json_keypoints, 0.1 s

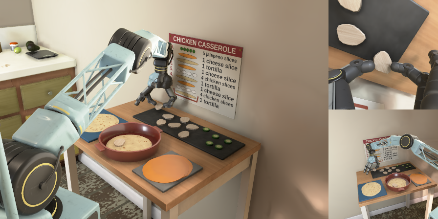R 964 170 896, 0 3 -100, -11 99 3, 33, tips 0 -31 158, 30 109 169, 0 26 160, -30 109 169. Base. Camera -273 -534 1496, 80 44 -40, 49 -87 2
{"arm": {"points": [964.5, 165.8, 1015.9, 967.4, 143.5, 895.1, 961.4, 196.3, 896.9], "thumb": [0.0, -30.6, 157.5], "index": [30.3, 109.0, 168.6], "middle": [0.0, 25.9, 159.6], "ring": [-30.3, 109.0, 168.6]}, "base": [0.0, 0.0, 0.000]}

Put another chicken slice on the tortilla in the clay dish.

{"arm": {"points": [938.6, 158.7, 1040.5, 939.2, 145.9, 919.7, 938.6, 184.2, 921.7], "thumb": [0.0, -28.7, 156.8], "index": [30.3, 108.5, 169.4], "middle": [0.0, 22.9, 158.1], "ring": [-30.3, 108.5, 169.3]}, "base": [0.1, 0.0, 0.000]}
